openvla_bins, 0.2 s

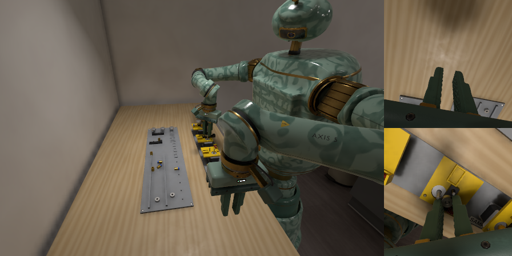R 75 25 870, -1 89 47, -81 -28 51, 15. L 87 182 406, -1 88 47, -99 7 -15, 16. Base. Camera 495, 1 -88 -47

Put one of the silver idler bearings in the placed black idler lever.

128 128 128 128 128 128 69 128 128 128 128 128 128 37 128 128 128
